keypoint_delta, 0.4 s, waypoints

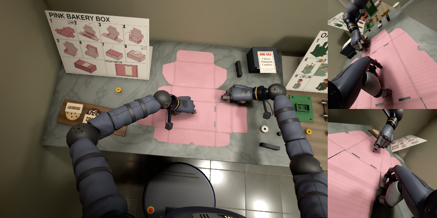R 327 945 296, -24 97 5, -96 -24 17, 11, tips 18 29 107, 18 66 108, 6 43 75, -10 40 66, -22 39 60. L 109 930 231, 0 100 1, -100 1 -8, 47, tips 15 -5 125, 15 -90 126, 6 -44 73, -10 -40 65, -22 -40 58. Base. Camera 947, 1 97 26, 100 -1 0

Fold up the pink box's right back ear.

R501502504495499501504501499t500500499i500500499m500500500r500500500l500500500 L496510500495500498504501498t500502500i500498500m500500500r500500500l501500499 B500500500
